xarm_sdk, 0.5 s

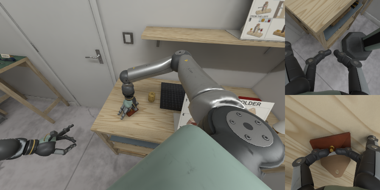R 512 -212 6, 0 1 -100, -2 100 1, 14, tips 0 -17 125, 23 92 138, 0 14 127, -23 92 138. L 482 183 48, -6 -63 -77, -99 11 -1, 5, tips 0 12 145, 23 -102 129, 0 -10 146, -23 -103 129. Base. Head -35 47. Camera 120 -45 630, 56 -39 -73, -57 -82 0
right.set_servo_cartesian([512.1, -212.4, 5.7, 179.5, 0.0, -178.7])
right.set_gripper_position(94)
right.move_thumb(0.0, -17.3, 124.9)
right.move_index(23.0, 91.8, 138.0)
right.move_middle(0.0, 14.4, 126.8)
right.move_ring(-23.0, 92.4, 137.7)
left.set_servo_cartesian([481.7, 182.5, 47.6, -179.6, -39.5, -96.5])
left.set_gripper_position(32)
left.move_thumb(0.0, 12.0, 144.9)
left.move_index(23.0, -102.2, 129.3)
left.move_middle(0.0, -10.4, 146.4)
left.move_ring(-23.0, -102.6, 128.8)
base.move(0.0, 0.0, 0.0)
head.move(-35.1, 47.0)

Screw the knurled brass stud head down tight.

right.set_servo_cartesian([511.1, -212.7, 11.1, 180.0, -0.3, -178.7])
right.set_gripper_position(134)
right.move_thumb(0.0, -22.1, 127.9)
right.move_index(23.0, 92.9, 137.2)
right.move_middle(0.0, 16.5, 128.9)
right.move_ring(-23.0, 91.4, 137.3)
left.set_servo_cartesian([482.0, 182.5, 47.5, -179.6, -39.5, -96.5])
left.set_gripper_position(33)
left.move_thumb(0.0, 11.8, 144.6)
left.move_index(23.0, -103.0, 129.6)
left.move_middle(0.0, -10.2, 146.6)
left.move_ring(-23.0, -102.6, 128.7)
base.move(0.0, -0.1, 0.0)
